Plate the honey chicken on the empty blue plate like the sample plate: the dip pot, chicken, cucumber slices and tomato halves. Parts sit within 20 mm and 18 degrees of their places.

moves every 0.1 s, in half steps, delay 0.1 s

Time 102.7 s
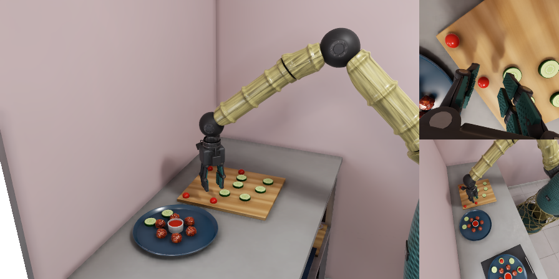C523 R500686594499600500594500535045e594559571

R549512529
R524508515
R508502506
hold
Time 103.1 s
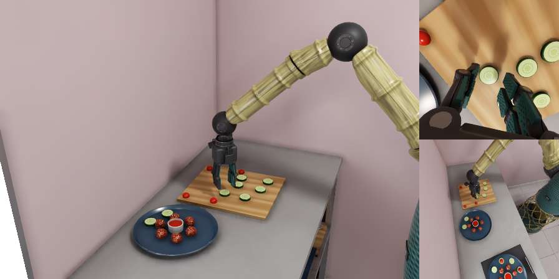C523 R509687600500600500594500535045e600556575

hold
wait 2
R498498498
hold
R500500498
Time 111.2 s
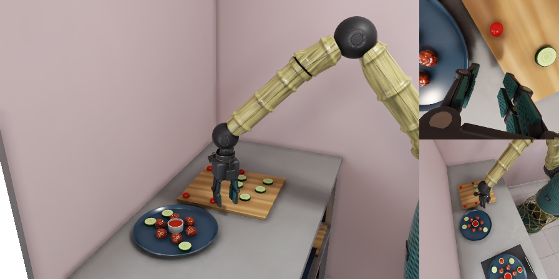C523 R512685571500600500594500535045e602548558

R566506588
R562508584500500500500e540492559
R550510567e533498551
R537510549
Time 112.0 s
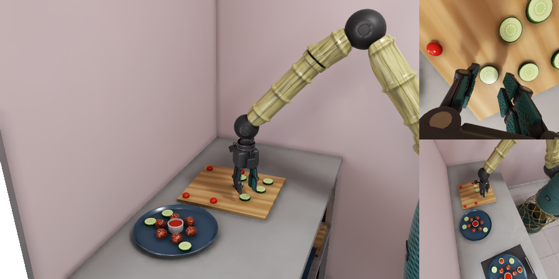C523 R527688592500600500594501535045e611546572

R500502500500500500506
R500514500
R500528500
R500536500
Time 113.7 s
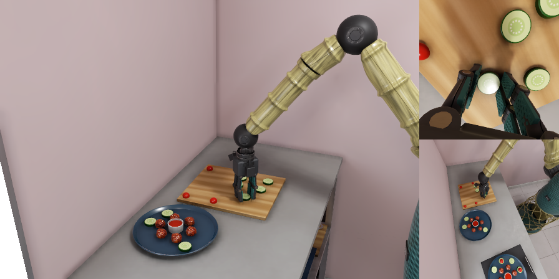C523 R527696592500600500594500535038e607550573

R473456457500484500500
R456480433500476500500e487500480
R446490421500470500500e477508479
R446492417500468500500e471510477
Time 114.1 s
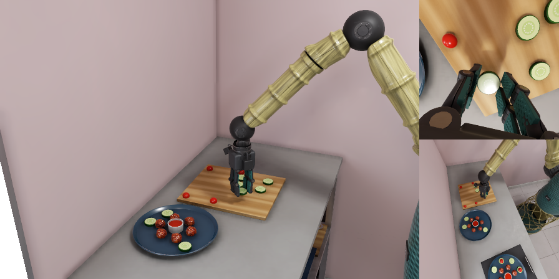C523 R522686584500600500589500545038e609547569

R446494417500468500500e469514475
R444496416500468500500
R446500417500468500500
R446500415498466502500
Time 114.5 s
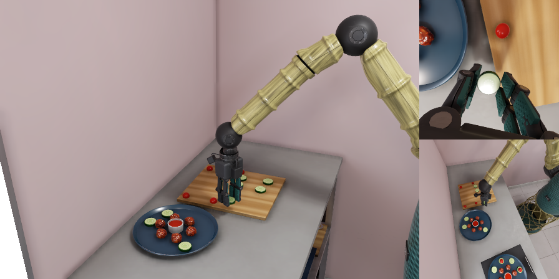C523 R511685566501600501576499564038e602550563

R446502415498466502500
R446506419498468500500
R444510416500468500500e457532479
R452512427500470500500e460530483
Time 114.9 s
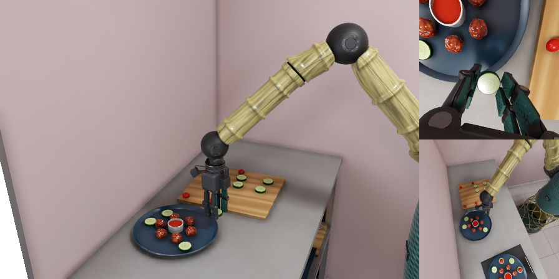C523 R499686548500600500558500581038e593554557

R463512445498474502500
R479510465498482502500
hold
R498502498
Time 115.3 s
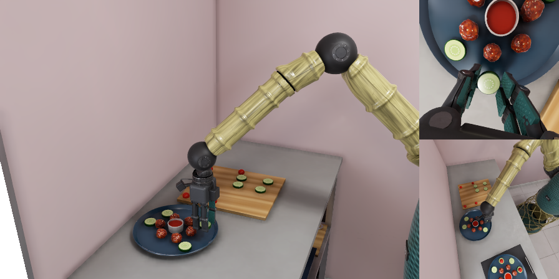C523 R491688535500600500541500591038e586560554

hold
hold
R496516500
R494532500
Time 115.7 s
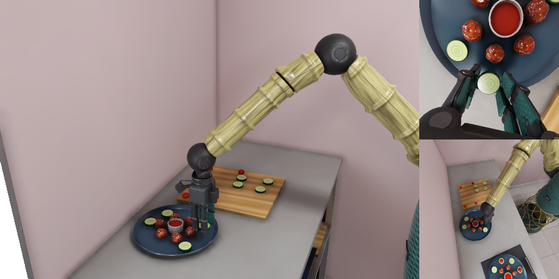C523 R491689535500600500541500591038e586560554

R494540500
R496536500
R500524500
R502514500
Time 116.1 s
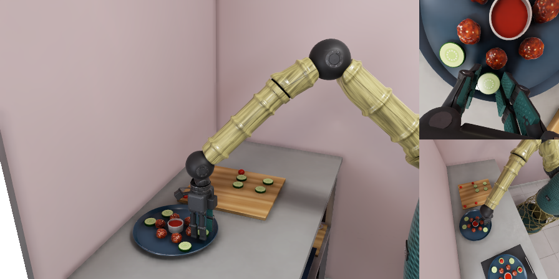C523 R490696535500600500541500591038e582564553

hold
R500502498
hold
hold
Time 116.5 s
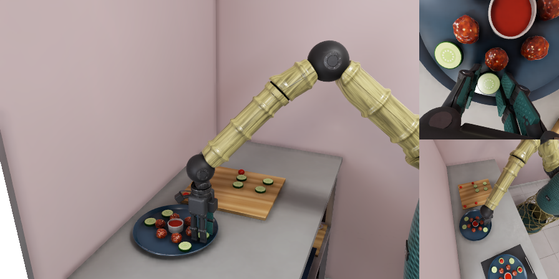C523 R490698535500600500541500591038e582565553

R500500500500500500510
hold
hold
hold
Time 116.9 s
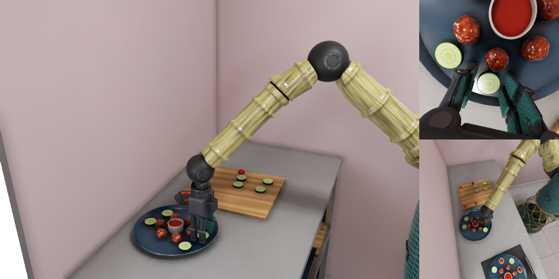C523 R490698535500600500541500591048e582565553

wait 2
R500468500
R504440504
R525442529
R546466559e547468545
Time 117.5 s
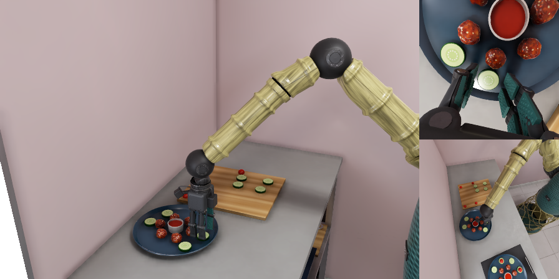C523 R490692536500600500541500591048e585562553

R560482582e552470559
R566486588e556470560
R570488586e556472558
R570490586e558476558
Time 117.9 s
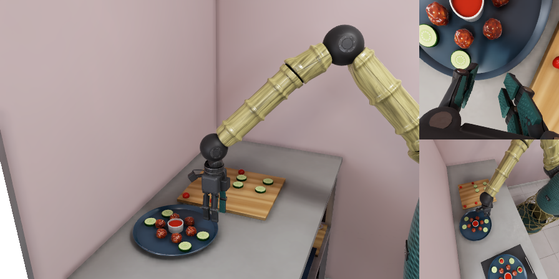C523 R502687551500600500542501591048e596555564

R570494590e559480556
R568494590e559484554
R568496588e559486554
R568498588e557490554
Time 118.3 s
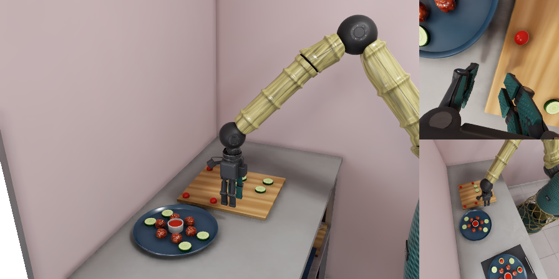C523 R516685570499600500541501591048e609550577

R570500590
R570502588
R568506588
R566510584e553504549
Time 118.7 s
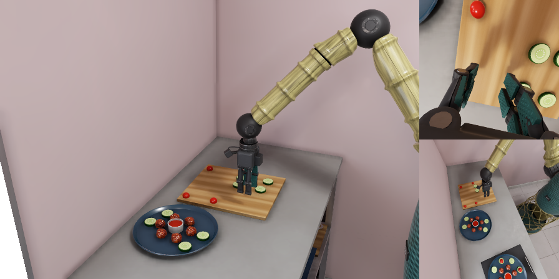C523 R533685592499600500541501591048e625548591

R552510569
R539510549
R519506525
hold
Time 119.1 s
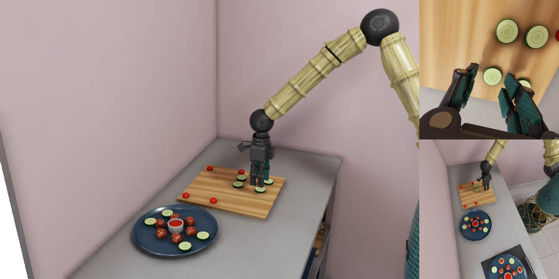C523 R542687605500600500541501591048e631549598

hold
hold
hold
hold
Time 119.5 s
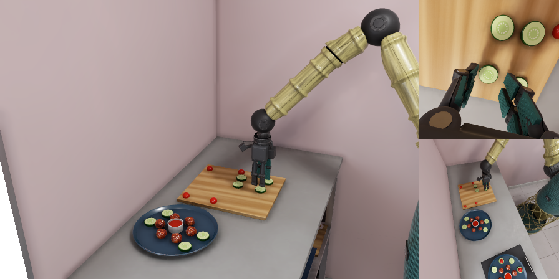C523 R543688606500600500542500591048e632549598

R498500498
hold
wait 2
R500514498500500500503
R498528498
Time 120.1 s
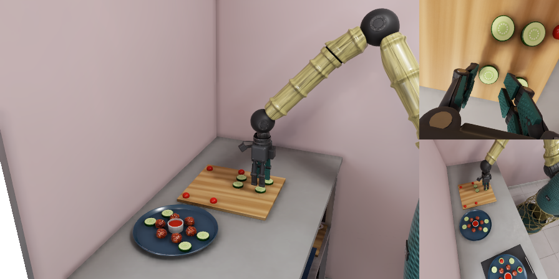C523 R543688606500600500542500591048e631549597

R498536500
R500534500
R502524500
R500514500
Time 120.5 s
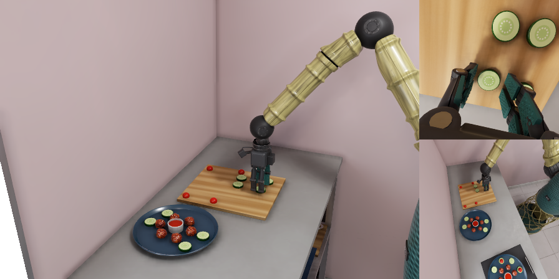C523 R543694606500600500541500591051e627552598

hold
hold
hold
R502500498500500500485
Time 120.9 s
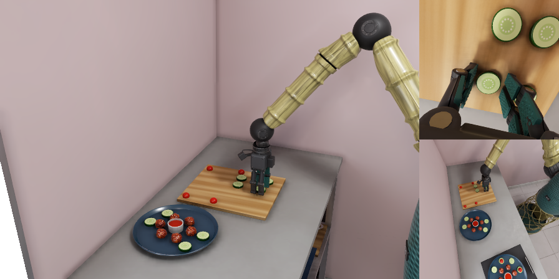C523 R543696606500600500541500591051e626552598

hold
hold
hold
R500482500
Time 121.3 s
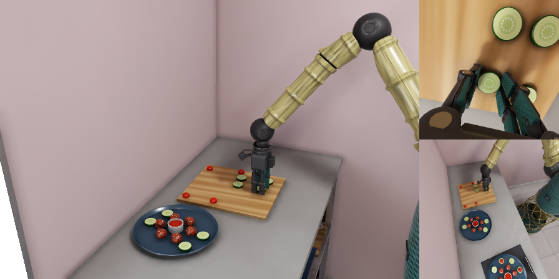C523 R543696606500600500541500591038e626552598

R498452500
R484442486500494500500e524484495
R461458459500484500500e496496492
R438480440500474500500
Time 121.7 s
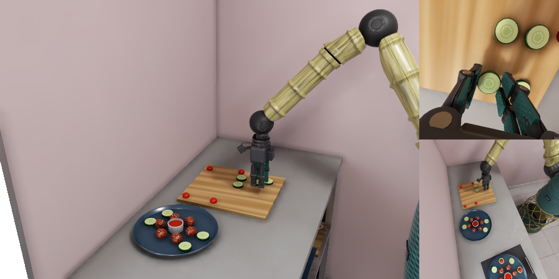C523 R541688604500600500539500592038e630550597

R426490428500470498500
R424490426500468500500
R424494424500468500500
R422498424498468502500e444526484
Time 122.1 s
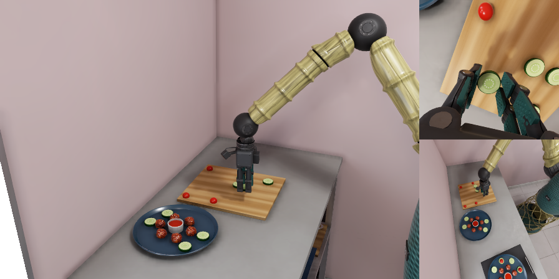C523 R525685588500600501517499599038e620552593

R422500424498468502500e444530484
R422500426500468502500e441530480
R424502424500466500500e437532474
R422506424498468500500e437534472
